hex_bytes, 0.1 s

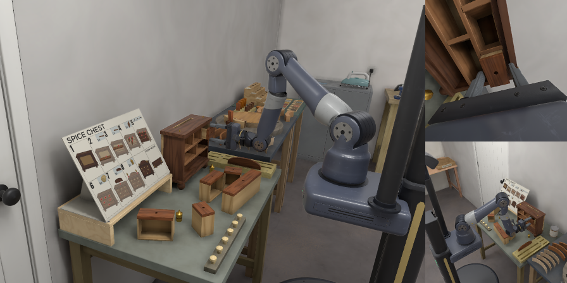R 25 486 1428, -92 0 38, 0 -100 0, 57. Base. Camera 685, 2 35 94, 100 -5 0

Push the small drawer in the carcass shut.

8008017D48008008007C7800800800
